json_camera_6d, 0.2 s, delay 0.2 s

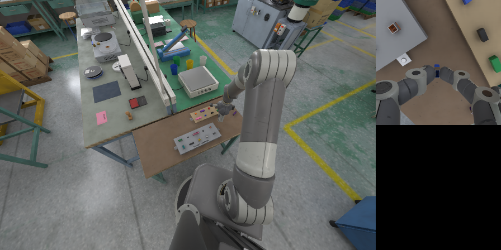R 245 -60 970, -3 49 87, 17 -86 49, 3, tips 0 -16 175, 30 97 175, 0 10 178, -30 95 176. Base. Head 20 60. Camera 883, 0 -50 -87
{"arm": {"position": [0.245, -0.060, 0.970], "rotation": [-0.986, -0.157, 0.057, 0.165, -0.858, 0.486], "gripper": 0.003, "thumb": [0.000, -0.016, 0.175], "index": [0.030, 0.097, 0.175], "middle": [0.000, 0.010, 0.178], "ring": [-0.030, 0.095, 0.176]}, "base": [0.000, 0.000, 0.000], "head": [0.351, 1.048]}

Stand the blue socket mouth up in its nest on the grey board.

{"arm": {"position": [0.160, -0.019, 0.940], "rotation": [-0.996, 0.016, -0.086, -0.057, -0.863, 0.501], "gripper": 0.000, "thumb": [0.000, -0.010, 0.173], "index": [0.030, 0.094, 0.176], "middle": [0.000, 0.000, 0.173], "ring": [-0.030, 0.094, 0.176]}, "base": [0.000, 0.000, 0.000], "head": [0.350, 1.048]}
